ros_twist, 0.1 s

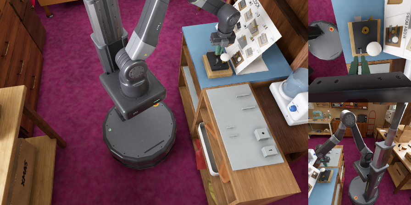R 169 455 161, 0 0 -100, 44 90 0, 7. Base. Camera 714 -268 1044, -46 26 -85, 55 84 -4

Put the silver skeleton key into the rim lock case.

twist: {linear: {x: -0.024, y: -0.087, z: 0.146}, angular: {x: 0.00, y: 0.00, z: 0.00}}
gripper: {position: 0.047}
cmd_vel: {linear: {x: 0.000, y: 0.000}, angular: {z: 0.00}}
